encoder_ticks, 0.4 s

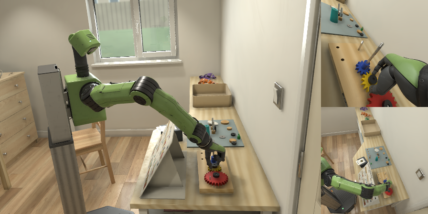R joints -50 119 87 8 115, 514 -480 67, 1 1 -100, 100 10 1, 18, tips 11 24 124, 19 71 125, 6 45 70, -10 42 62. Torso joints 620. Base. Camera -103 -1413 737, 35 88 -32, 92 -39 -6
1473,3397,3035,2136,3352,18,11,24,124,19,71,125,6,45,70,-10,42,62,620,0,0,2048

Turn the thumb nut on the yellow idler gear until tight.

1473,3398,3035,2136,3352,0,5,41,124,28,54,123,6,45,69,-10,42,62,621,0,0,2048
